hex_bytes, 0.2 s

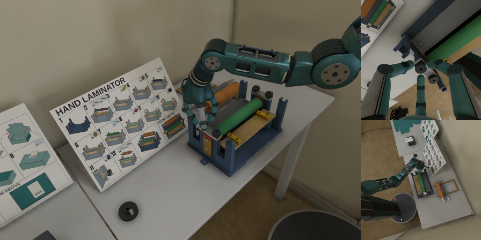R 34 538 598, 13 99 -7, 88 -14 -46, 34, tips 0 -25 152, 22 12 152, -22 13 153. Base. Camera 695, -5 66 75, 100 7 0

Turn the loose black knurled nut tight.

8008058018037F285ED528008388017D97ED8008227E07FF800800800
